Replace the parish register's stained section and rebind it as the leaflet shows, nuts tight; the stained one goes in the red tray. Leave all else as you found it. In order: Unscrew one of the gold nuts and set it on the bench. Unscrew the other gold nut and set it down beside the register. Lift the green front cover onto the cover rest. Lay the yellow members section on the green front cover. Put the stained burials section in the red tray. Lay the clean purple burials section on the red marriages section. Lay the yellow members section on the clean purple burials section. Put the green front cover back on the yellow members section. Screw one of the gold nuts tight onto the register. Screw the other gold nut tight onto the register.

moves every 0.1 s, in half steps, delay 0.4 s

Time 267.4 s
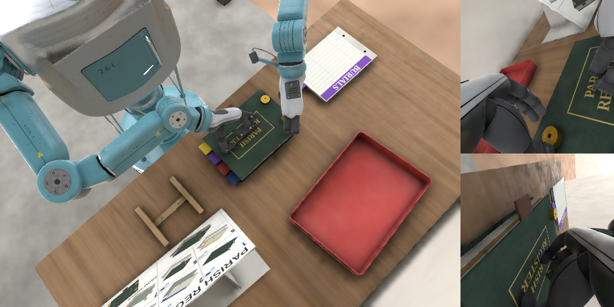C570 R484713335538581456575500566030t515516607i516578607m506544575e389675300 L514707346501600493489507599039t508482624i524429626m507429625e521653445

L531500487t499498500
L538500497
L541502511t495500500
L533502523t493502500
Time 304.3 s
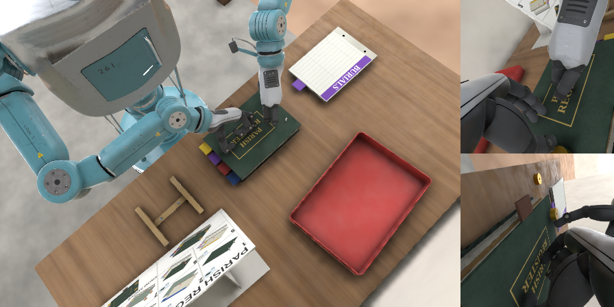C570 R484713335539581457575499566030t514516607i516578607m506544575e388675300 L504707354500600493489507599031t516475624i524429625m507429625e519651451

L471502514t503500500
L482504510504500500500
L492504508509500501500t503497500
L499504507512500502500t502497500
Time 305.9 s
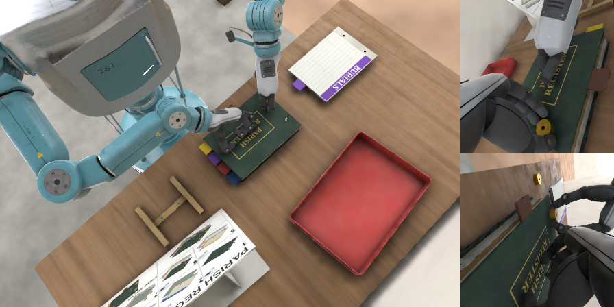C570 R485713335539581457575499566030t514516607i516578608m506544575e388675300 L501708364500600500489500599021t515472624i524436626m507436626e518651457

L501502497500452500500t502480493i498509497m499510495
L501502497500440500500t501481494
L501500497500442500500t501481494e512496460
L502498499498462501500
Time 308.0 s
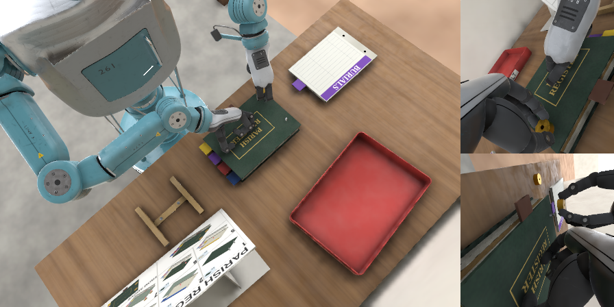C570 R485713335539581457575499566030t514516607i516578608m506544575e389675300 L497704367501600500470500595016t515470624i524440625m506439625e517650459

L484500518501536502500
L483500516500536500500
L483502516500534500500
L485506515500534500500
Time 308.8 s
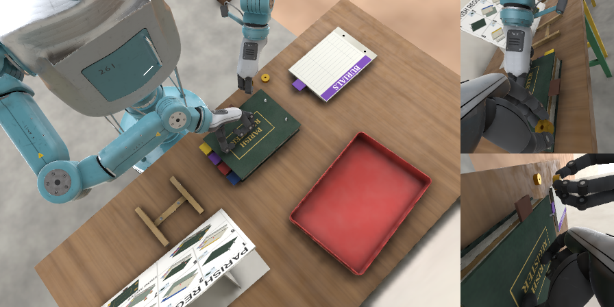C570 R485713335539581457575499566030t514516607i516578608m506544575e389675300 L489704375500600500521500598016t514470624i524440625m506438625e513651468

L500552500500520500500
L502540499502512499500
L500528500
L500514500
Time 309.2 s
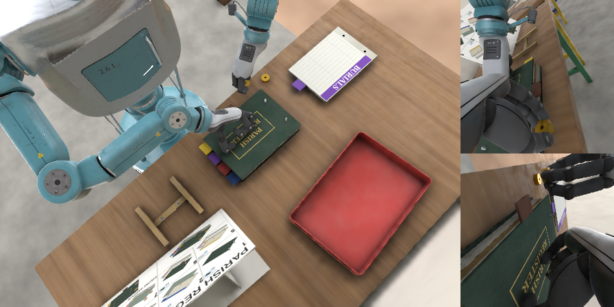C570 R485713335539581457575499566030t514516607i516578608m506544575e389675300 L487710377500600499542501591016t514470624i524440625m506438625e513652468

hold
hold
hold
Lt501486496i499506498m500507497
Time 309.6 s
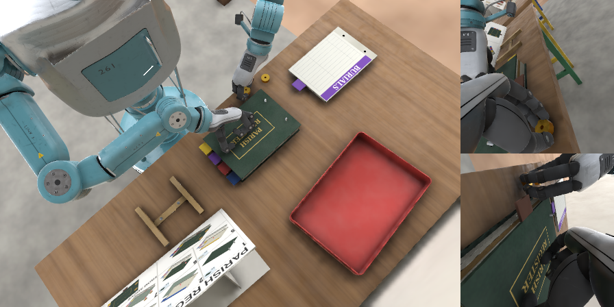C570 R485713335539581457575499566030t514516607i516578608m506544575e389675300 L487718377500600500551500586016t514470624i524440625m506438625e515654465

Lt500495499i500502499m500503499
Lt500501500i500499500m500499500
Ri501499500 Lt500501500i500499500m500499500
Lt500501500i500498500m500498500
Lt500502500i500497500m500498500
Lt500506500i500492500m500494500
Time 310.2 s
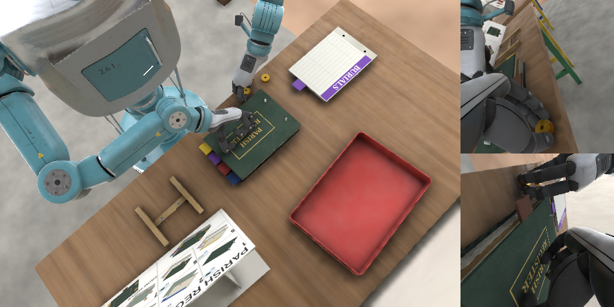C570 R485713335539581457575499566030t514516607i516578608m506544575e389675300 L487719377500600500551500586017t514470624i524440625m506438625e515654465

Lt501511500i500488500m500489500
Ri500499500 Lt501508500
Li500494500
hold
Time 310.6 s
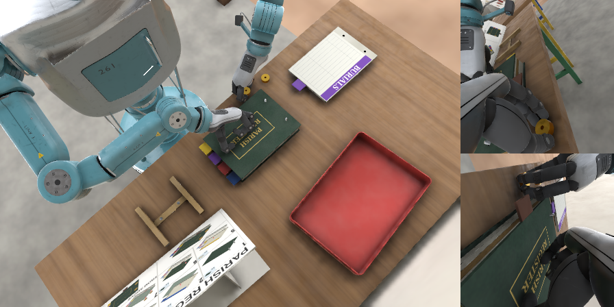C570 R485713335539581457575499566030t514516607i516578607m506544575e389675300 L487719377500600500551500586021t514472624i524437625m506435625e515654465

hold
R499512498 L501498497
R499502498 L501482497
R499490498 L502460499
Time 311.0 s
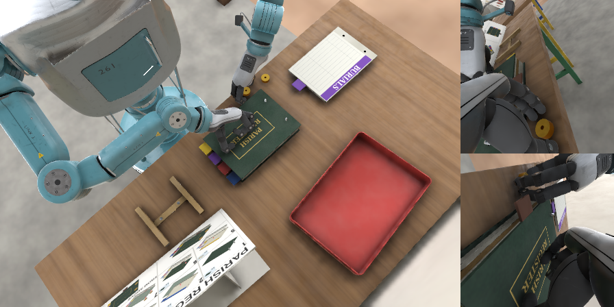C570 R485713335539581457575500566030t514516607i516578607m506544575e389675300 L487719377500600500551500586042t515482624i524425625m506425626e515654465

R497474499 L500444500
R498464501i500501500 L501438497498502501500e499480503
R498464510503500503500t499500499 L517446478497506503500m501500500
R494470522507500506500 L535460455495508509500
R489482531508500508500 L548482434492512512500
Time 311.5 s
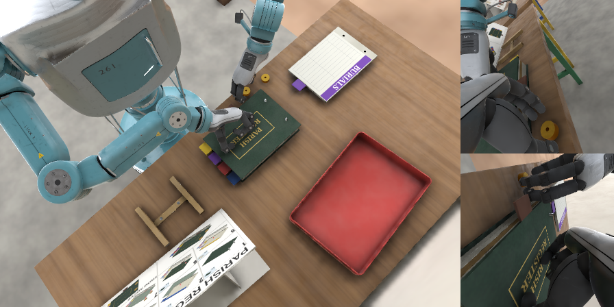C570 R485712335538582457575500566030t516516608i516577607m506544575e389675300 L488715377500600500551500586042t515482624i524425625m506424626e514653466

R488492538510500509500 L557498419488516514500
R487496540511500511500e514492507 L561506413488518512500
R488490555512498508500e517490510 L562510409489516511500m499495500
R488494544510500509500 L562510411489516511500
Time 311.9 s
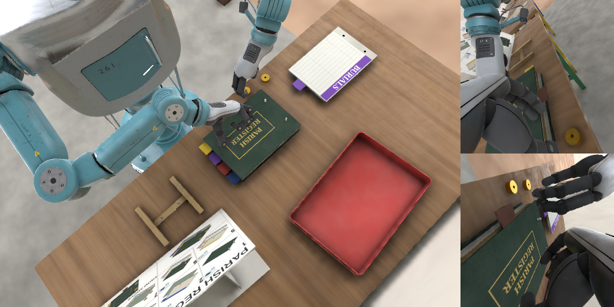C570 R483705337537583459575500566030t516516607i516578607m506544575e390671300 L491704372497600498554503584042t515482624i524425625m507425626e516650463

R487498540511500511500 L564510415488516512500
R488498538511500511500 L563510417489516511500
R489498535510500509500 L559508423489514511500
R490498528507500506500 L544506440492510508500
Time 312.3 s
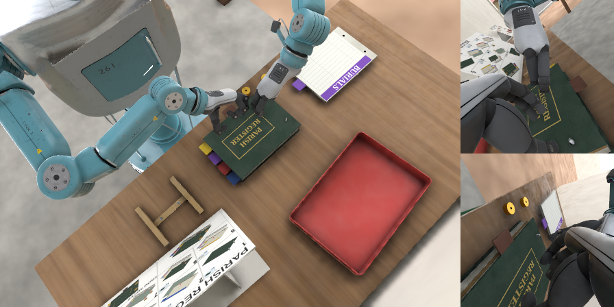C570 R481704345531588465575500566030t516516607i516578607m506544575e393669301 L503704355487599491563515576042t515482624i524426625m507425625e520651446

R493498518506500504500 L530504459495506504500
R498498510 L517502480496504502500
hold
hold
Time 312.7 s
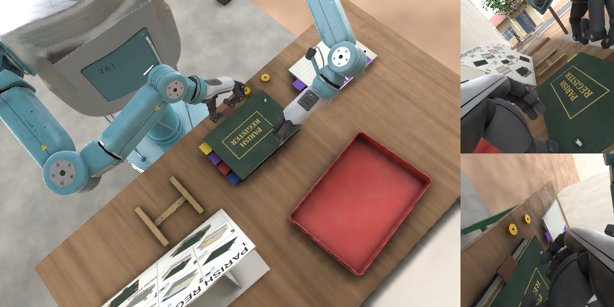C570 R478703354525593472575500566030t516516607i516578607m506544575e396669304 L515705337476596485569528566042t515482624i524425625m506424625e520658423

hold
L500502500
hold
hold
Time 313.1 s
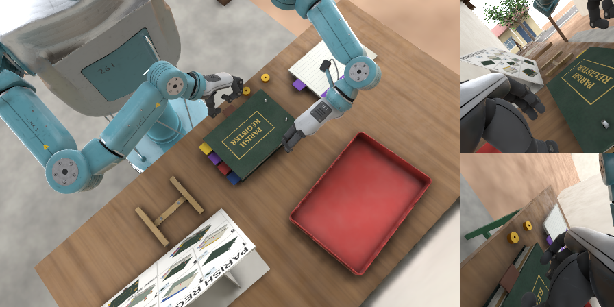C570 R477703357523594474575500566030t516516607i516578607m506544575e397669304 L519705331473595483571532563042t515482624i524425625m506424625e518660413

L498500501
hold
hold
hold
Lt505498501i500496500
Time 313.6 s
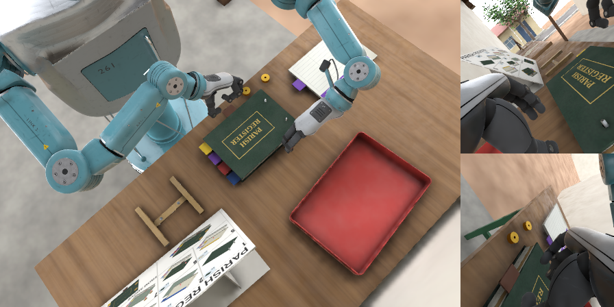C570 R477703357523594474575499566030t516516607i516578607m506544575e396669304 L519706331473595483571531563042t515482624i524425625m506424625e518660413

Lt528485499i501480499m500487503
Lt549463486i502459493m500461501
Lt548443469i502444478m499441489
Lt522435456i501454475m498440476
Lt495447461i500476483
Li500491492m499482486
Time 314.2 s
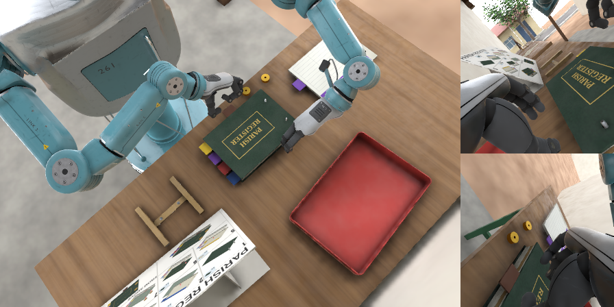C570 R477703357523594474575500566030t516516607i516578607m506544575e396669304 L519706331473595483571531563044t523479625i524419625m507422626e518660413

Lt490488491i500499499m499496496
Lt496502505i501507506m499520513
Lt492511514i502515513m500576519
Lt484518517i503521515m501606482
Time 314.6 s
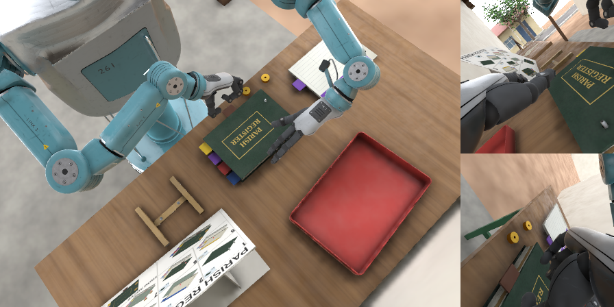C570 R477703357523594474575500566030t516516607i516578607m506544575e396669304 L519706331473595483571531563038t569410584i526362602m505353609e518660413

Lt477517513i502522513m501583445
Lt481513506i501515508m501537443
hold
Lt496503500i500504502m500500492
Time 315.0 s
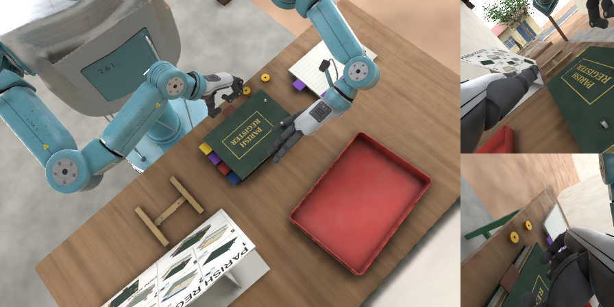C570 R477703357523594474575500566030t516516607i516578607m506544575e396669304 L519706331473595483571531563016t557402582i527367607m504377621e518660413

Lt500502501m500500497
R500510500 L501510502t500502500
R500526500 L501526502
R499542498 L500542500t500501500
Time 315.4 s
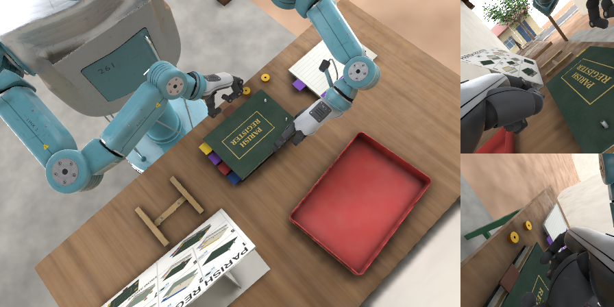C570 R477703357523594474575500566030t516516607i516578607m506544575e396669304 L519706331473595483571531563000t533420594i529388620m505460567e518660413

R501548497500498500500 L500548500
R501544497 L500544500
R502534499 L500534500
R500522500 L498522501
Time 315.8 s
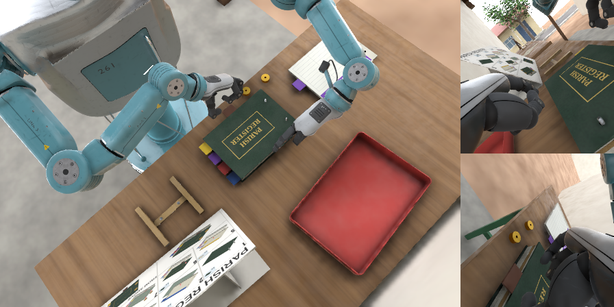C570 R477706357523594474575500566030t516516607i516578607m506544575e396671304 L519708332473595483571531563000t533422594i529390621m505460564e518661413

hold
R500502500
hold
hold
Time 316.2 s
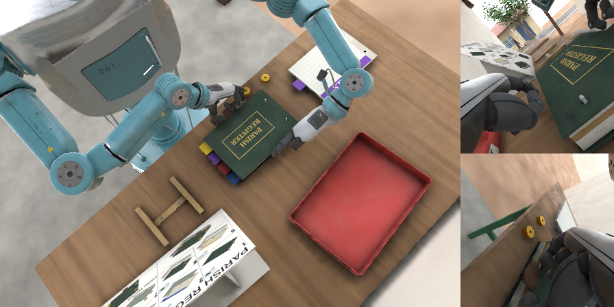C570 R477715356523594475575500567030t516516607i516578607m506544575e394676305 L519717332473595483571531563000t533422594i529390621m505460564e516666411

R500500500
hold
hold
L500498500
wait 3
Rt501505499i501495500
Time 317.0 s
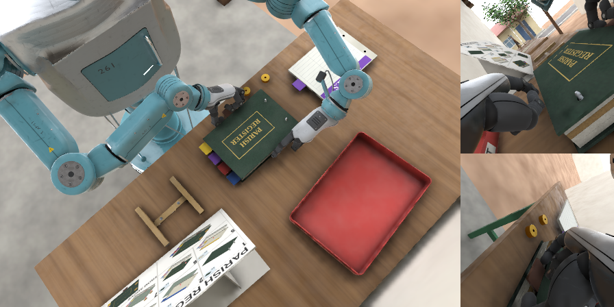C570 R477716356523594475575500567030t516516607i516578607m506544575e394677305 L519718332473595483571531563000t533422594i529390621m505460564e516666412

Rt501511499i501489500
Rt500502500i500498500m500500499
Rt500506499i500495499m500500497
Rt500509497i501492496
Rt501514496i502487495m500500497
Rm500500497
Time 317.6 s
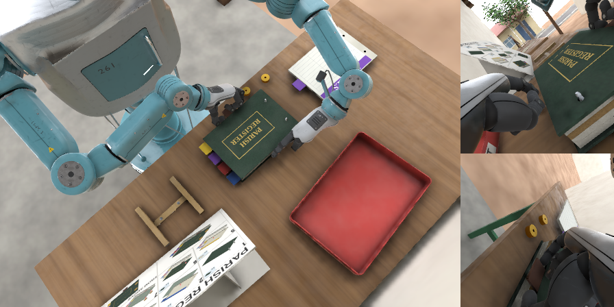C570 R477716356523594475575500567024t516520606i517573607m506544575e394677305 L519718332473595483571531563000t533422594i529390621m505460564e516666412

Rt501512496i502487496m500500497
R502500499t501513496m500500497 L501500502
Rm500500497
Rm500500497 L499500503
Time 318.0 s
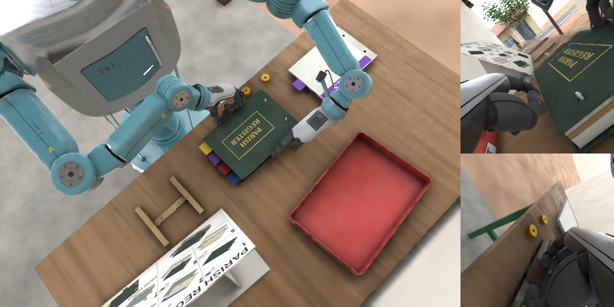C570 R477716356523594475575500567017t516525606i517570606m506544571e394677305 L519718332473595483571531563000t533422594i529390621m505460564e516666412

hold
Ri502487495m500500497
R501500497
L497500503
R504500494m500501498 L494500507
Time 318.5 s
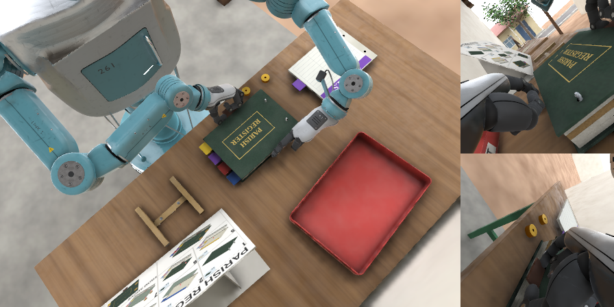C570 R477716356523594475575500567017t516525606i517570607m506544567e394677305 L519718332473595483571531563000t533422594i529390621m505460564e516666412

R506500493 L493500509
R508500492 L491502510
R508492492 L490496508i502499500e506490515
R506480493 L493484505
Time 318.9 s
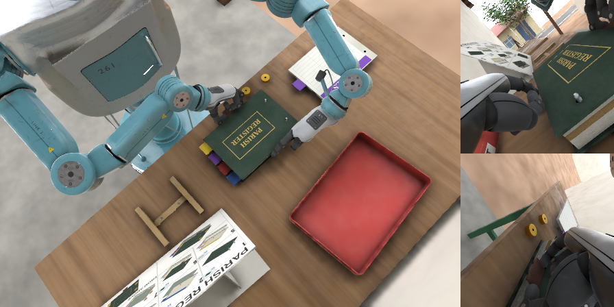C570 R477716356523594475575499567017t516525606i517570607m506544564e394677305 L518718332473595483571531563000t533422594i529390621m505460564e517666413

R506472493 L494474502500502500500i504499499
R504470494 L494470502i504498499
R504478494 L495478504i505497499
hold
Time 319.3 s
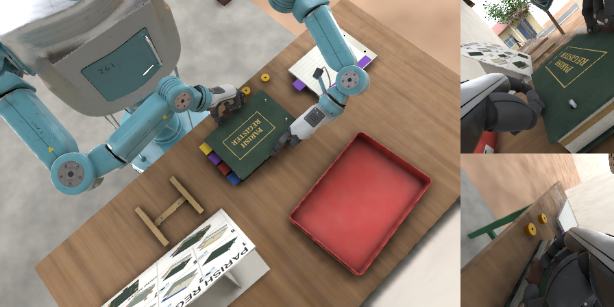C570 R478715355523594475574500567017t518525606i517570607m506545563e395676305 L517717334474595483570531564000t533422594i525391622m505460564e518665416

R504496494 Li506498499
Li507499499
Li508499499
R493498488 L485500495
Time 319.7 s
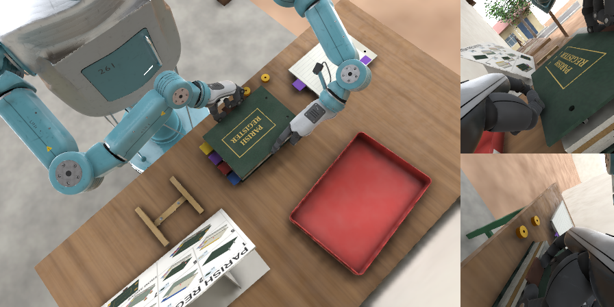C570 R478710355523594475574500567017t518525606i517570607m506545563e395673305 L517712334474595483570531565000t533422594i524390621m505460564e519662417

R477498475 L467500484i509499499
R454500457 L445500467i509499499
R432500442e425494451 L424500454t500500501i510499499e494498474
R417500433498500501500 L409500445i510499499e490496467
R412500431 L402498442i511500499e487498460
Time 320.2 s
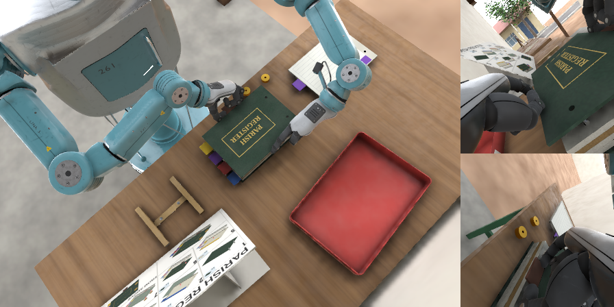C570 R477710355523594475574500567017t518525606i517570607m506545563e395673304 L517712333474595483569531565000t533422594i525390621m505460564e519662417

R411502429 L401500440498504501500e485500454
R412502426 L401500440
R411500427500500500500 L399500441i510500500
R411500427 L399500441i509500500
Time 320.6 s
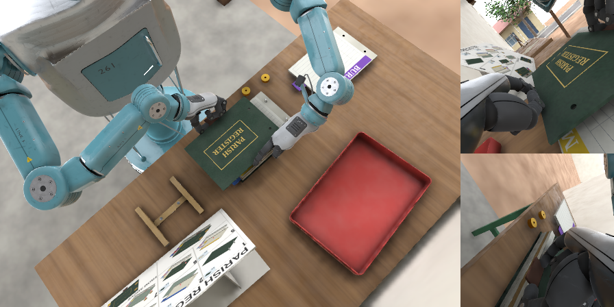C570 R464710345524594474574500567017t518525606i517570607m506545562e381673295 L504712324474595483569531565000t533422594i527390621m505460564e517662413

R411500429 L398500443e467496436
R413500428 L398500443497506499500
R416502429498500501500 L401502444i509499499
R419510432 L407512448
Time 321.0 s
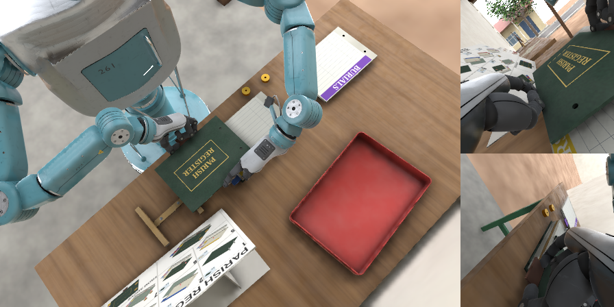C570 R444710332524594474574500568017t518525606i517570607m506545562e357671288 L485712310474595482568531566000t533422595i529390621m505460564e514662402

R439526448 L425526462
R470544469 L455544482t500501500i509498498e468524470
R493550483 L478550499
R502538490 L487542505i508498498
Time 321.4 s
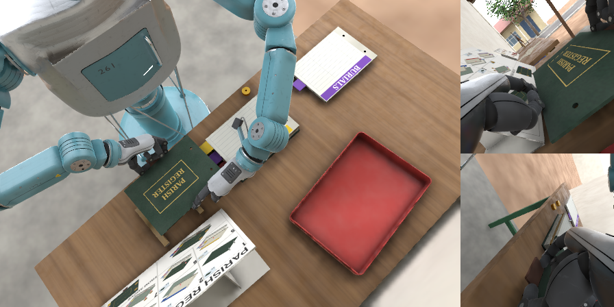C570 R425710319524594474573500568017t518525606i517570607m506545562e331666289 L466712297474595482568531566000t533422595i529390622m505460564e506661389

R502522495 L491524504i508499499
R501510497 L495510498i508500499
R499502498 L501504493
R498500501 L505502491i506500499
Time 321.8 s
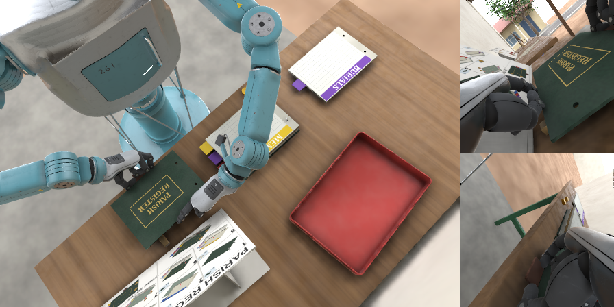C570 R417718312524594474573500568017t518525606i517570607m506545562e320666293 L457719291474595482568531566000t533422594i529390621m505460564e499666382

R498498501 L504500494i505500499
hold
R500500500 Li501500500
Lt500499500i499500500
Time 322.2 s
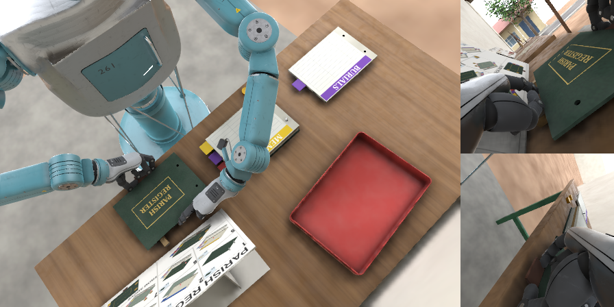C570 R416721313524594474573500568017t517525606i517570607m506545562e319668294 L458723290474595482569531566000t533422594i533390621m505460564e497668381

L499500498500500500500
Li498500500
L500498500i496499500
Li494499501
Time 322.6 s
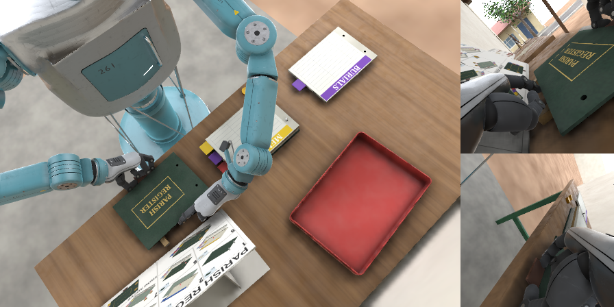C570 R416721313524594474573500568017t517525606i517570607m506545562e319667294 L458723289474595482570531564000t533422595i536390621m505460564e496669380

hold
Rt500507498i501493498
Rt500499500i500499500 L502500499i499501500
Ri500501500
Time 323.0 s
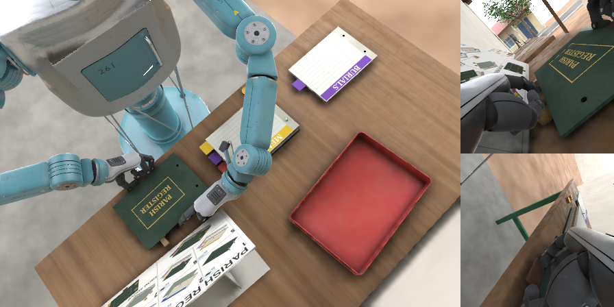C570 R416721313524594474574500568017t517525606i517570607m506545562e319667294 L458723289474595482570531565000t533422595i532390621m505460564e496669380

Rt500499500i500501500
Rt500498500i500502500
Rt500497500i500502499
Rt498493501i499507500m500499504
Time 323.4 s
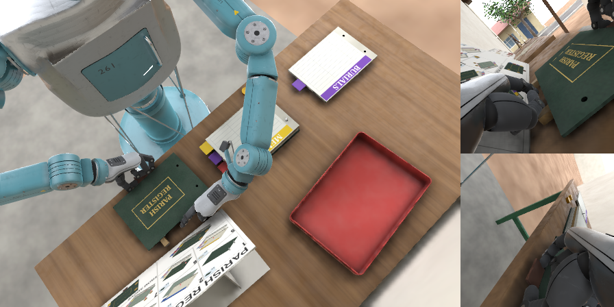C570 R416721313524594474574500568019t516524607i517571607m506545562e319667294 L459722289474595482570531565000t533422595i529390622m505460564e496669380

Rt499494500i499506500m500499506
Ri499504501m500501507
Rm500500506
Rm500500505
Rm500499504
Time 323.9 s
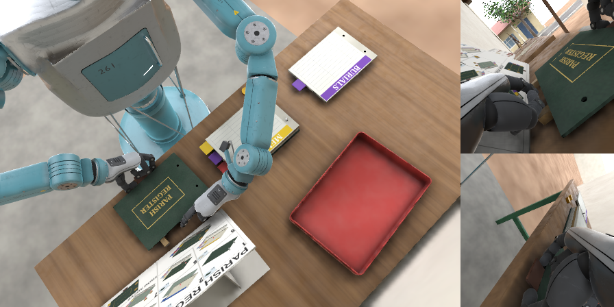C570 R416721313524594474574500568027t516518607i516576607m506544565e319667294 L459722289474595482570531565000t533422595i529390621m505460564e496669380

R499500503 L501498497
hold
hold
hold
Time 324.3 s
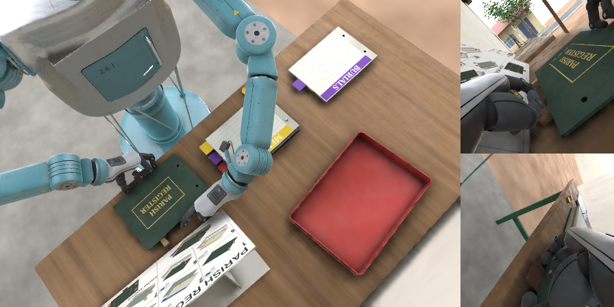C570 R416721313524594474574500568030t516516607i516578608m506544572e319667294 L459722289474595482570531565000t533422595i529390621m505460564e496669380

R498488501 L502488499
R498466501 L504466498
R502448504502502499500 L506448504500498500500
R507442506506508500500 L512440512503492501500
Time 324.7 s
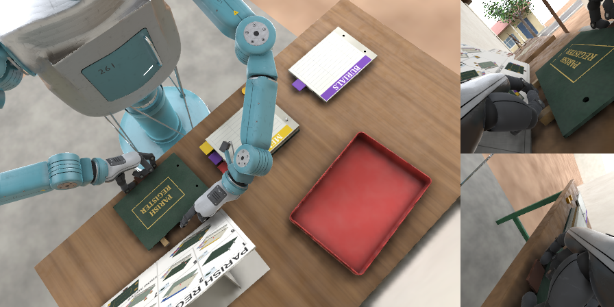C570 R416721313524594474574500568030t516516607i516578608m506543574e319667294 L459722289474595482570531564000t533422595i529390621m505460564e496669380

R514454507511516500500 L521452528507484506500e543456534
R525478509517524499500 L528474547510476509500e553460554
R533494512522528500500e528506490 L534492560511472511500e556466565
R538498512523530499500 L535496563511470511500
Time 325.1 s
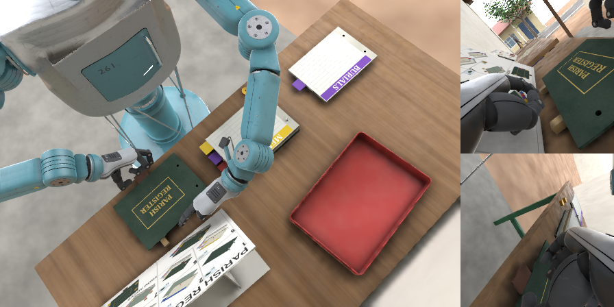C570 R416713314524594474574499567030t516516607i516578608m506543574e319665293 L460714289474595482569531565000t533422595i529390621m505460564e497665380

R535498511523532499500 L535496563513470510500
R533500512523532499500 L535496563513470510500
R535500511523532497500 L537496562514470512500
R535500511523532497500 L537496562514470512500
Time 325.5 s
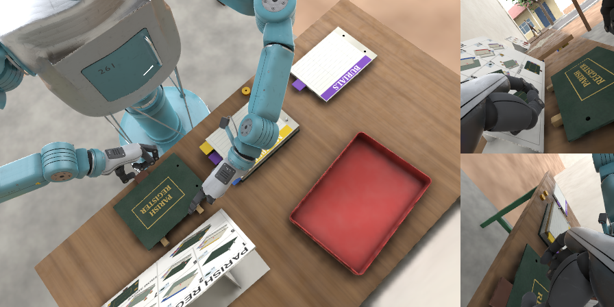C570 R421709316520596483585492552030t516516607i516578608m506543574e322665292 L466709299472594483554530579000t533422594i529390621m505460564e508657391

R533500512523530499500 L535496563513470510500e514440555
R533500512523530499500 L535494563513470510500
R533500512523532497500 L535494563513468510500
R535500511523532497500 L537498562513468510500
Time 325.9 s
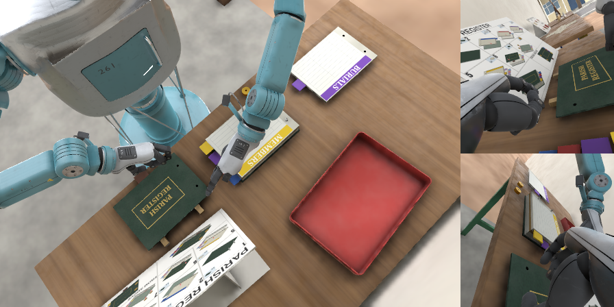C570 R429709319519598495594483529030t516516607i516578608m506543574e329669290 L473708313468594485532526591000t533422594i529390621m505460564e516648405

R530500509519528499500 L531496554510474509500
R521500509514520498500 L523498540509482507500
R516500506511514500500 L517498530508486503500
R513500505509514501500 L513498527506488504500
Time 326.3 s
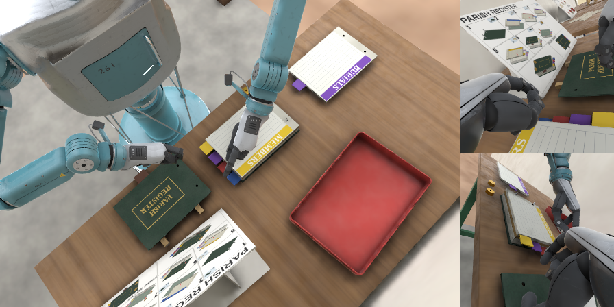C570 R436709322520598508598480503030t516516607i516578608m506543574e335674290 L481707326465592485508519598000t533422594i529390621m505460564e518636416

R515500505508514499500 L513498527506488504500e499488522
R521500509514518498500 L523500538509482505500e507504547
R528500510519526499500 L531498552512474508500e513528577
R531500513522530500500 L536496561513468510500e513546599
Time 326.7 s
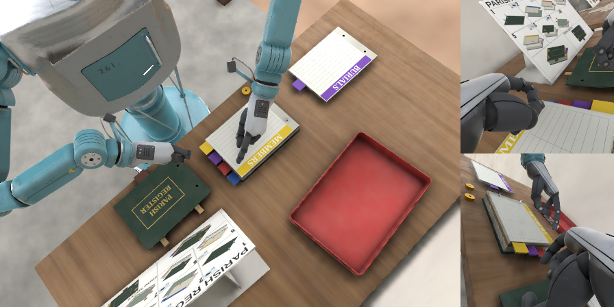C570 R441709324522596515597480487030t516516607i516578608m506543574e339678291 L485707335463592485494513599000t533422594i529390621m505460564e517627423

R533500512522532500500 L537496562511468511500e507554604
R533502512523532497500 L535496563513468510500e497554597
R533500512523532497500 L535496561513468510500e490552591
R531500513523530499500 L535496563512470508500e486552584
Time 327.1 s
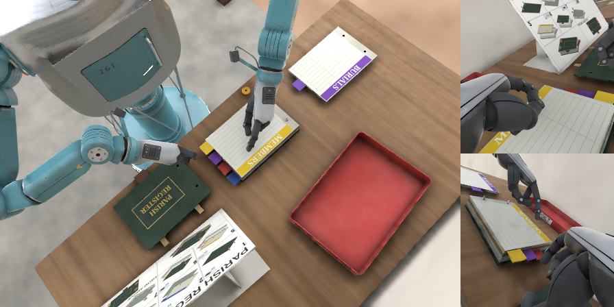C570 R446708326526594522593482469030t516516607i516578608m506543574e344682292 L491706344460590485478506597000t533422594i529390621m505460564e518627433

R531500513522530500500 L535496563513470510500e475550580
R531502513521530498500 L535496561513470510500e472548573
R531502513521530498500 L534498560513472510500
R524506511517524499500 L524502546509478507500
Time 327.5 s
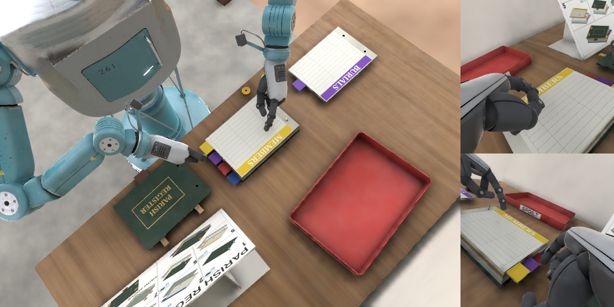C570 R453708329533589531583488446030t516516607i516578608m506543574e352689296 L498705357457589483456496590000t533422594i529390621m505460564e518639454

R518510507511516500500 L514508529506486504500
R508510503 L507508512503492503500
R503506501502502499500e500498500
hold
